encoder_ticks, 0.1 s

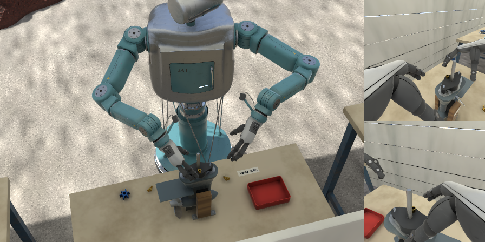R joints 84 27 -66 80 74 -53 47, 639 -30 333, -12 56 -82, 98 21 0, 96, tips 15 -12 123, 24 104 125, 7 105 125. L joints 93 50 -75 100 84 -51 53, 588 132 377, -8 -57 -82, -99 14 0, 96, tips 15 12 123, 24 -106 124, 6 -106 125. Torso joints 244. Base. Camera 1617 -44 1711, -66 -1 -75, 3 100 -4
2999,2359,1297,2953,2893,1440,2579,96,15,-12,123,24,104,125,7,105,125,3104,2621,1198,3181,3001,1468,2655,96,15,12,123,24,-106,124,6,-106,125,244,0,0,2048

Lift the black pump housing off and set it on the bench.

2999,2359,1297,2954,2893,1440,2578,96,15,-12,123,24,105,125,7,105,125,3104,2621,1198,3182,3001,1468,2655,96,15,12,124,21,-106,124,5,-86,124,244,0,0,2048
